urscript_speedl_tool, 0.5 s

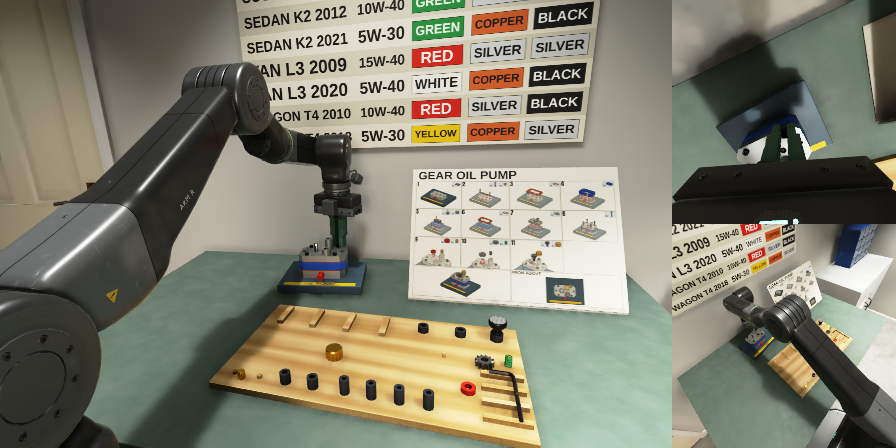R -8 315 922, -1 100 0, 85 0 -53, 9. Base. Camera 410, -1 28 96, 100 5 0

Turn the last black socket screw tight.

speedl(in_tool([-0.004, 0.009, 0.000, 0.00, 0.01, 1.54]), a=5)
rq_move(255)
set_base([0.000, 0.000, 0.000])
